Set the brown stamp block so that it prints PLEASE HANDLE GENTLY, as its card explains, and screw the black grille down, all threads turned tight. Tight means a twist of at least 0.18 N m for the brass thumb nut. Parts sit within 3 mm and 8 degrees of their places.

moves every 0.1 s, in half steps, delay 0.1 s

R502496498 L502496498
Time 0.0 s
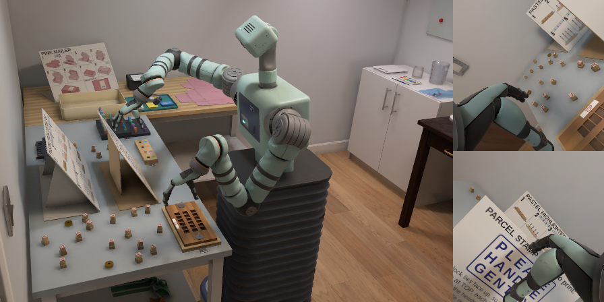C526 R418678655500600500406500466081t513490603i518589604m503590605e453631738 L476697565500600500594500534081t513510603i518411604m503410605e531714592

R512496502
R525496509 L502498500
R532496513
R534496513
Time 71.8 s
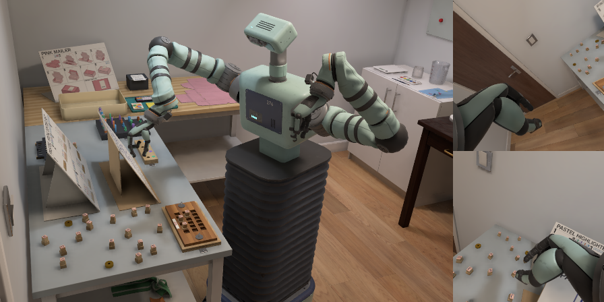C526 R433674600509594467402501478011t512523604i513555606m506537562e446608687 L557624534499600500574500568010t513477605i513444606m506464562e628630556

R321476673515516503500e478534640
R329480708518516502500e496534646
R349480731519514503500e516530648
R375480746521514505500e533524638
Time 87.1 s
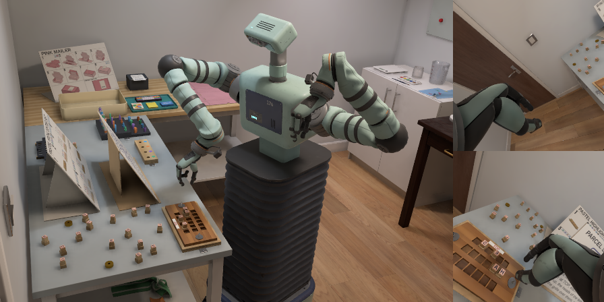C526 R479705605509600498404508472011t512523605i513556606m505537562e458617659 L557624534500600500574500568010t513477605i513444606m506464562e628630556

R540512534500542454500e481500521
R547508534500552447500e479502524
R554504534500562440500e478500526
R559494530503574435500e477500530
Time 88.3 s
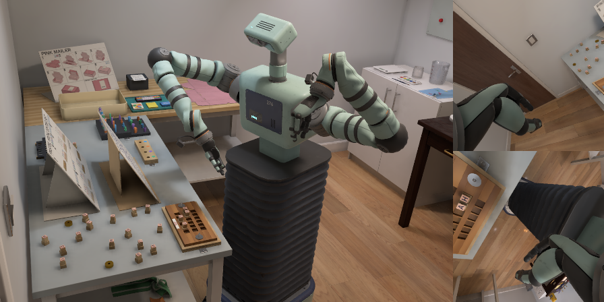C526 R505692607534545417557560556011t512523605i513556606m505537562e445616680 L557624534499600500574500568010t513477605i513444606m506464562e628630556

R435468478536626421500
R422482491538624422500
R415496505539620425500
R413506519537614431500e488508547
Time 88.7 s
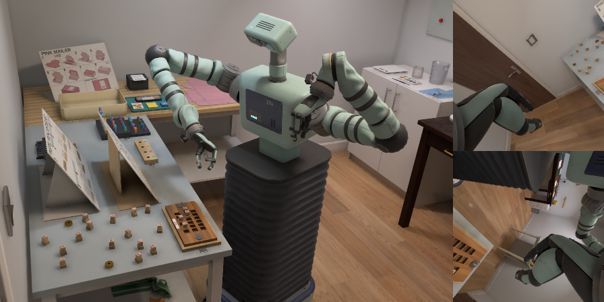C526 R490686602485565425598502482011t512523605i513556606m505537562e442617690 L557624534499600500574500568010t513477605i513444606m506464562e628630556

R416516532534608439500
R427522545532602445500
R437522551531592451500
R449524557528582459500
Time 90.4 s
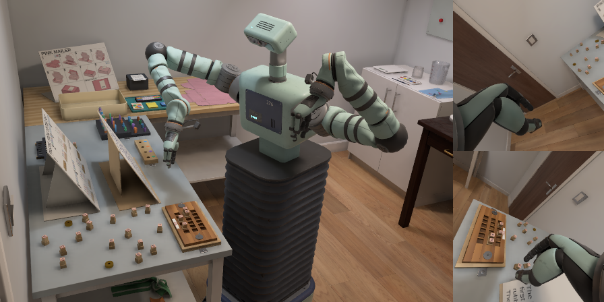C526 R461698627500600500469500405011t512523605i513556606m505537562e439618708 L557624534500600500574500568010t513477605i513444606m506464562e628630556

R439452469492516516500e498510503
R414432464488524521500e497514508
R388406466486532524500e496514517
R369386480486540524500e495518521
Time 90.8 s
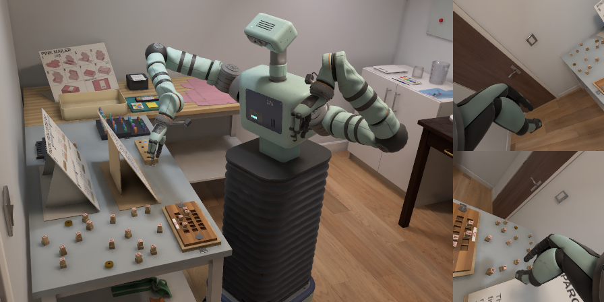C526 R445686619487599494457489410011t512523605i513556606m505537562e438620709 L557624534500600500574500568010t513477605i513444606m506464562e628630556

R356364502487546523500e496518524
R351354535491552518500e498516525
R351350571492556512500e498516528
R362356605495556504500e499518531
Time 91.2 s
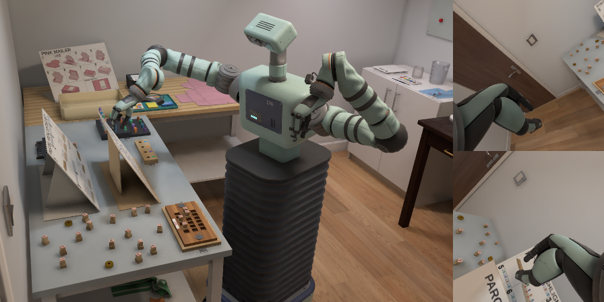C526 R413657622472596495431475432011t512523605i513556606m505537562e438623715 L557624534499600500574500568010t513477605i513444606m506464562e628630556

R375368635496552495500e501516534
R398388655498546489500e502514533
R422408667498540482500e504512534
R444428665498532477500e504512529
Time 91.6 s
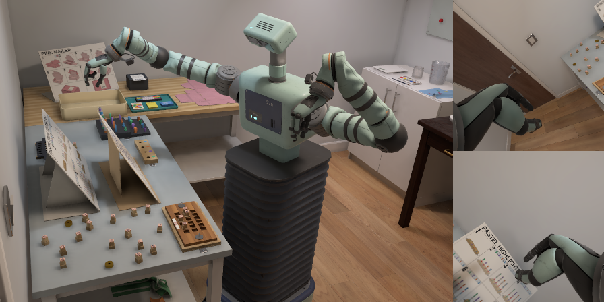C526 R388631652478597502410480462011t512523605i513556606m505537562e438626723 L557624534499600500574500568010t513477605i513444606m506464562e628630556

R463446656498524477500e503510524
R476464636499516480500e506510523
R486474614498510484500e505506521
R495484586499506487500e504504515
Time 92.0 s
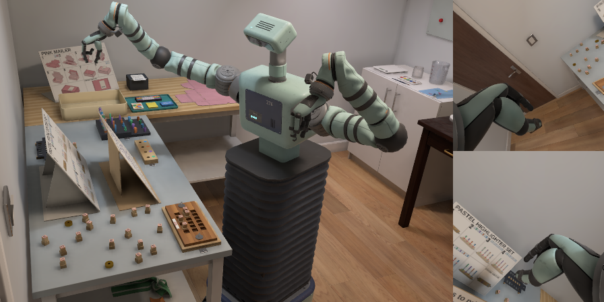C526 R380621684495600501403495477011t512523605i513556606m505537562e440628730 L557624535499600500574500568010t513477605i513444606m506464562e628630556

R500488558498504492500e502500508
R502494530501502496500
R502496511
hold
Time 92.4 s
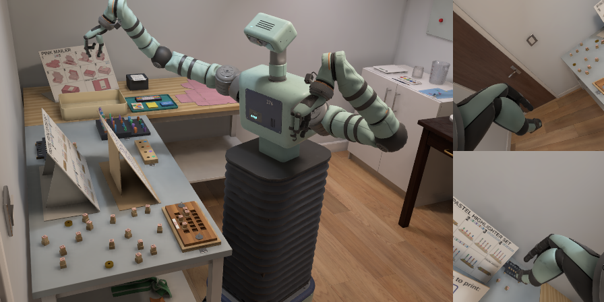C526 R380619694500600500402500479011t512523605i513556606m505537562e441628732 L557623535500600500574500568010t513477605i513444606m506464562e628630556

hold
hold
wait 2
R504498501
hold
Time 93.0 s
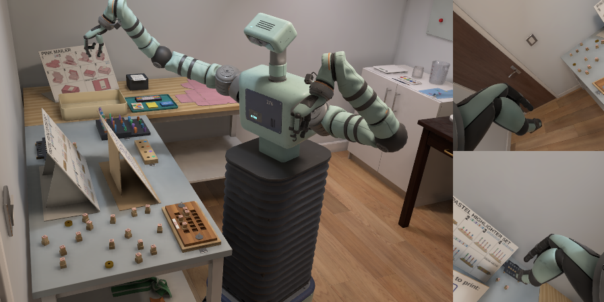C526 R380619694500600500402500479011t512523605i513556606m505537562e441628732 L557624535500600500574500568010t513477605i513444606m506464562e628630556

R504496501
hold
hold
R502498501
R502504501e500504500 L502504501e500504500
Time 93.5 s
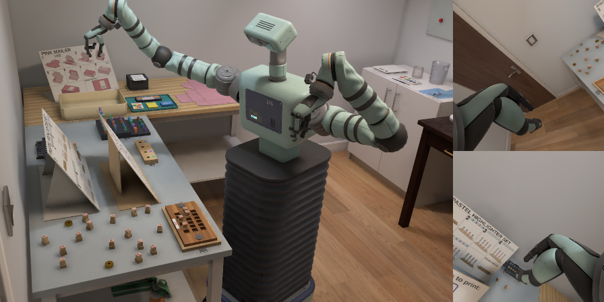C526 R380619694500600500402500479011t512523605i513556606m505537562e441628733 L557624535500600500574500568010t513477605i513444606m506464562e628630556

R500514500e502506508 L500516500e503510502
R498528499e502516511 L501528498e503520502
R500538500e501524513 L501536498501500498500e501532498
R500548500501500498500e503530517 L500548500e498544496
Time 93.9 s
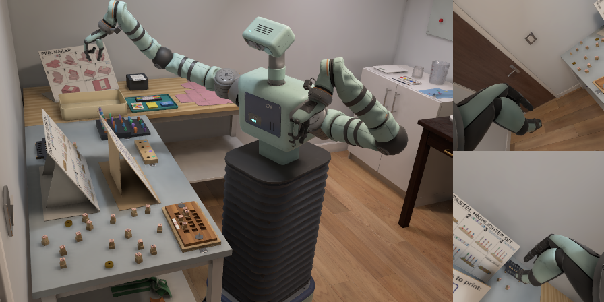C526 R380624694500600500402500479011t512523605i513556606m505537562e441630735 L556629534500600500573500568010t513477605i513444606m506464562e629633557

R500544500e503530514 L502546501e496548495
R502538501e498536506 L502540501e494546494
R503534502e499536504 L502534501e494542494
R503536502e498536503 L503536502e493544493
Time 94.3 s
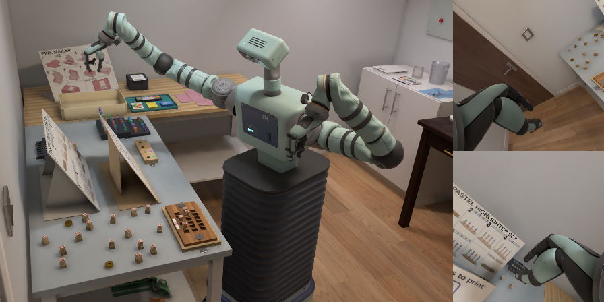C526 R379635693501600501402501479011t512523605i513556606m505537562e442637738 L556639534500600500573499568010t513477605i513444606m506464562e628643556

R502538501e496538502 L503540502e491548492
R502536501e497536501 L502536501e490546491
R502536501e496538499 L502536501e488546489
R502534501e497538498 L502534501e490544491
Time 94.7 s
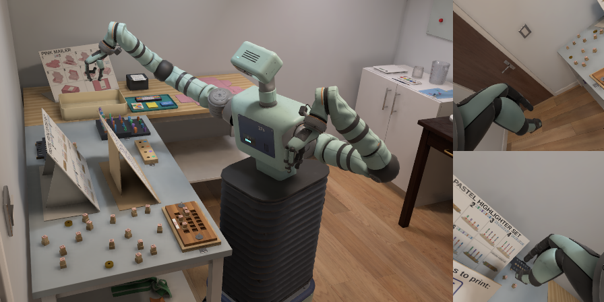C526 R379644693501600501402501479011t512523605i513556606m505537562e442645739 L556648534500600500573500568010t513477605i513444606m506464562e626654554

R503536502e497540501 L503538502e488548489
R503538502e496542499 L503538502e486550488
R502534504e497538498 L504534501e488546489
R502534504e497540498 L503536502e488548489
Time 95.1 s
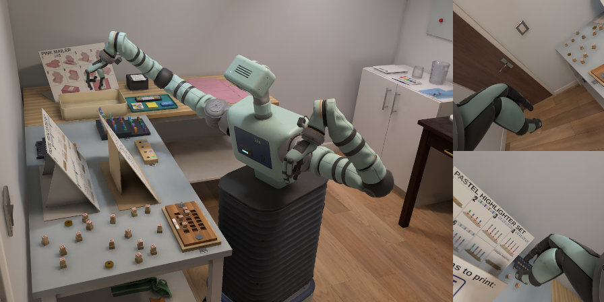C526 R379653693501600501402501479011t512523605i513556606m505537562e442653740 L556657534500600500574500568010t513477605i513444606m506464562e624665551

R505534503e495542497 L505534503e486548488
R505532503e497540498 L505532503e486546488
R505524506e496540495 L505526503e488540489
R507514505499500502500e486546485 L507514505500500500500e487530491
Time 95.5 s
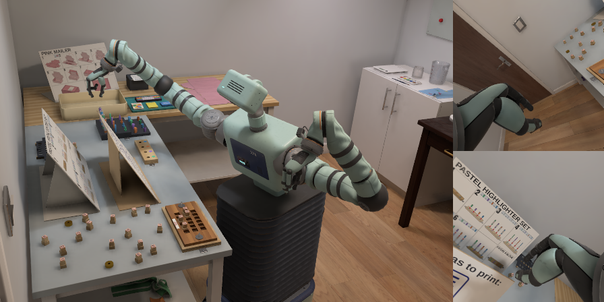C526 R380661693501600501402501479011t512523605i513556606m505537562e442662740 L556665534500600500573500568010t513477605i513444606m506464562e621676549

R507502505e487532487 L507502505499500502500
R504496505
L505496503
R503500502500500500500
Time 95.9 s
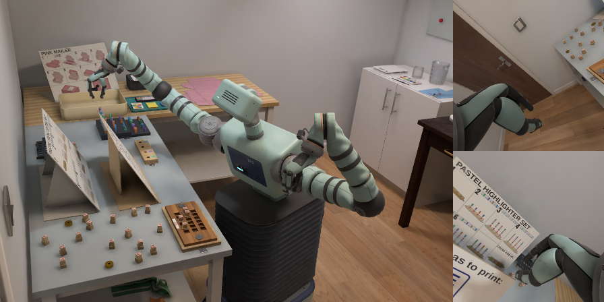C526 R380661694500600500402500479011t512523605i513556606m505537562e441667738 L556666534499600500574501568010t513477605i513444606m506464562e619680547

hold
hold
E510504
E526509
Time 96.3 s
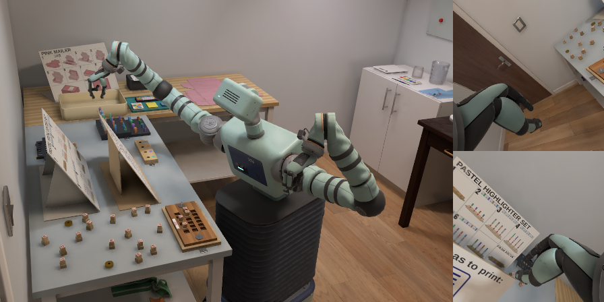C526 R380661694500600500402500479011t512523605i513556606m505537562e441667739 L557666534499600500574501568010t513477605i513444606m506464562e619680547

E537513
E532511
hold
hold
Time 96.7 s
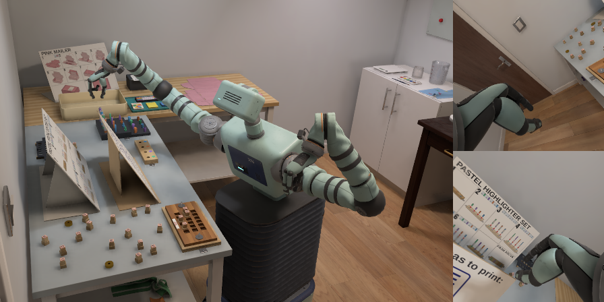C526 R380661694500600500402500479011t512523605i513556606m505537562e441667739 L557666535499600500574501568010t513477605i513444606m506464562e619680547

hold
hold
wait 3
R496498504497500500500
R478502509494498500500
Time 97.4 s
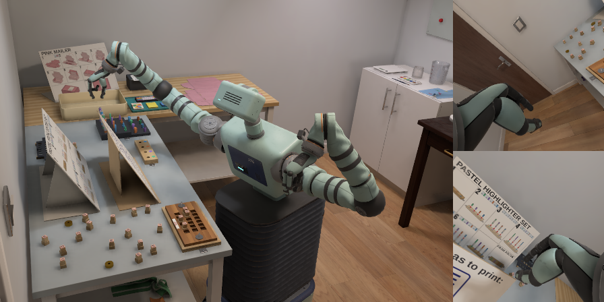C526 R380661694500600500402500479011t512523605i513556606m505537562e441667739 L557666534499600500574501568010t513477605i513444606m506464562e619680547

R449508521492498500500 L503498503
R421522536490498502500
R399540554490500505500e470530473
R389564574493504505500e466536469
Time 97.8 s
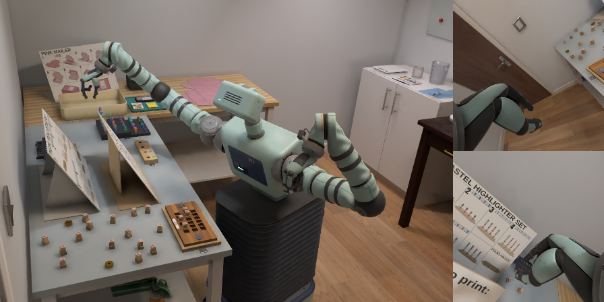C526 R369664698500600494403499478011t512523605i513556606m505537562e438669736 L557666535499600500574501568010t513477605i513444606m506464562e619680547

R391592593499506504500e470538473
R407610605504508504500e476540478
R430622606511508502500e479540481
R455614594514508499500e484534485
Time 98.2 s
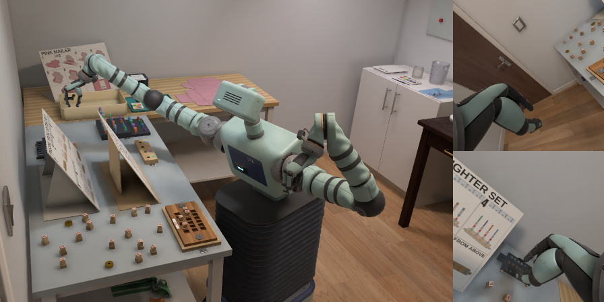C526 R346683717499600491402497481011t512523605i513556606m505537562e432677730 L556666535499600500574501568010t513477605i513444606m506464562e619680547

R475590569513506498500e487526488
R489550542510504498500e495514493
R499516518e497506497
Re497508497
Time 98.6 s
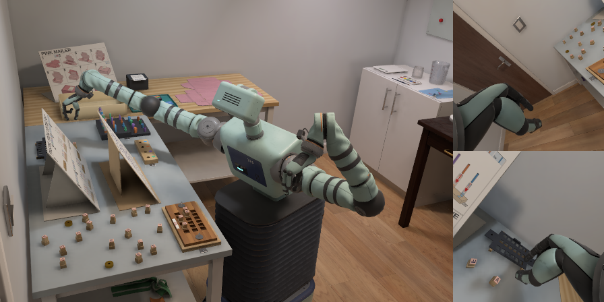C526 R339703732501600499401500484011t512523605i513556606m505537562e430682728 L556666535499600500574501568010t513477605i513444606m506464562e619680547

R503496500501500501500
hold
R504504498
R504530498
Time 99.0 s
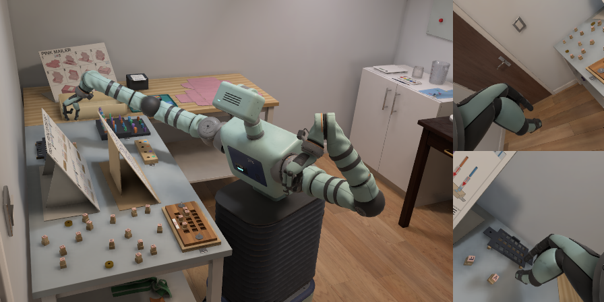C526 R339703733500600500401500485011t512523605i513556606m505537562e430682728 L556666535499600500574500568010t513477605i513444606m506464562e619680547

R504560498
R503584500e514550532
R503592500
R504582501
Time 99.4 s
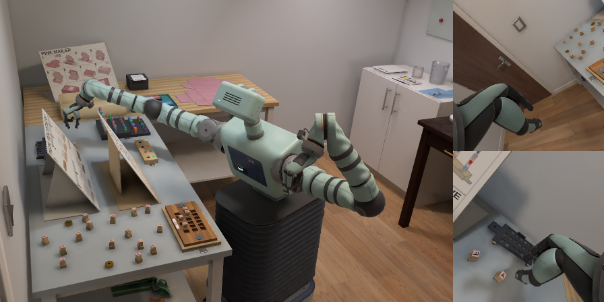C526 R339716732500600500401500485011t512523605i513556606m505537562e432689734 L557666535499600500574501568010t513477605i513444606m506464562e619680547

R504568501
R504550501
R504532501
R504514498
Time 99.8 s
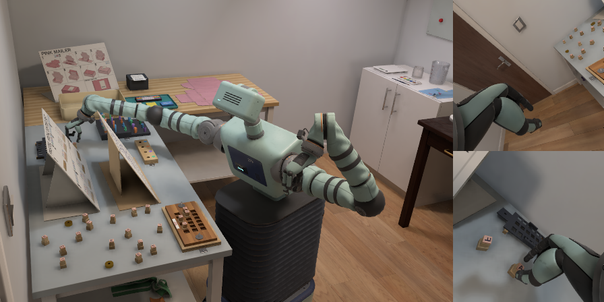C526 R339732733500600500401500485011t512523605i513556606m505537562e434697738 L556666535499600500574500568010t513477605i513444606m506464562e619680547

hold
R504496501
hold
hold
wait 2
